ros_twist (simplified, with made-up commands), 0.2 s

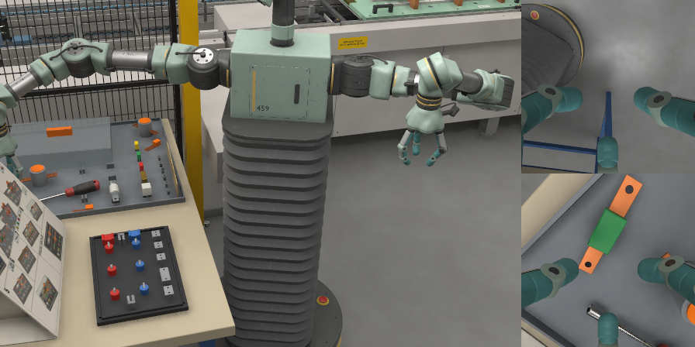R 199 -794 937, 0 -1 -100, -63 78 -1, 53, tips 0 -35 147, 30 17 147, -30 17 147. L 300 369 1159, 0 0 -100, 50 87 0, 47, tips 0 32 146, 27 -16 146, -27 -16 147. Base. Camera 1721 56 2027, -83 -5 -56, -8 100 3

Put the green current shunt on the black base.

right_twist: {linear: {x: -0.022, y: -0.058, z: -0.041}, angular: {x: 0.01, y: 0.01, z: 0.05}}
right_gripper: {position: 0.054}
right_thumb: {thumb_x: 0.000, thumb_y: 0.000, thumb_z: 0.000}
right_index: {index_x: 0.000, index_y: 0.000, index_z: 0.000}
right_middle: {middle_x: 0.000, middle_y: 0.000, middle_z: 0.000}
left_twist: {linear: {x: 0.000, y: -0.002, z: 0.000}, angular: {x: 0.00, y: 0.00, z: 0.00}}
left_gripper: {position: 0.047}
left_thumb: {thumb_x: 0.000, thumb_y: 0.000, thumb_z: 0.000}
left_index: {index_x: 0.000, index_y: 0.000, index_z: 0.000}
left_middle: {middle_x: 0.000, middle_y: 0.000, middle_z: 0.000}
cmd_vel: {linear: {x: 0.000, y: 0.000}, angular: {z: 0.00}}
